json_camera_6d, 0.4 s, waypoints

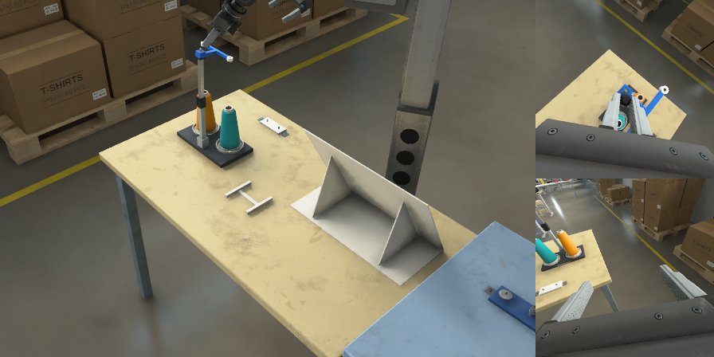R 42 -639 2266, -84 54 1, -41 -66 63, 110. L -176 -407 1757, -59 53 61, 29 -56 77, 17. Camera 1211, 1 -77 -64
{"right": {"position": [0.042, -0.639, 2.266], "rotation": [-0.342, -0.525, -0.780, -0.415, -0.660, 0.626], "gripper": 0.110}, "left": {"position": [-0.176, -0.407, 1.757], "rotation": [-0.755, -0.632, -0.176, 0.293, -0.565, 0.772], "gripper": 0.017}}

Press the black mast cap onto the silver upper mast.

{"right": {"position": [0.043, -0.639, 2.266], "rotation": [-0.342, -0.525, -0.780, -0.415, -0.660, 0.626], "gripper": 0.110}, "left": {"position": [-0.195, -0.408, 1.765], "rotation": [-0.750, -0.637, -0.180, 0.292, -0.562, 0.774], "gripper": 0.000}}
